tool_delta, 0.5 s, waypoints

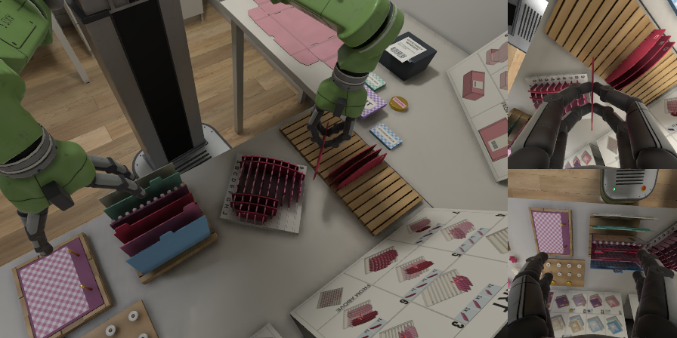R -234 425 177, 0 100 0, 78 0 62, 126, tips 18 -74 147, 18 74 147, -18 74 147, -18 -74 147. L 178 515 397, -3 99 -9, 95 0 -31, 0, tips 18 5 145, 18 -6 146, -18 -5 146, -18 6 146. Base. Camera 654, 3 86 51, 100 -4 0

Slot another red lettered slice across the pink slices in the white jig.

R500500500500500500500 L447455505492499409500t500470479i500542464m500542464r500458465
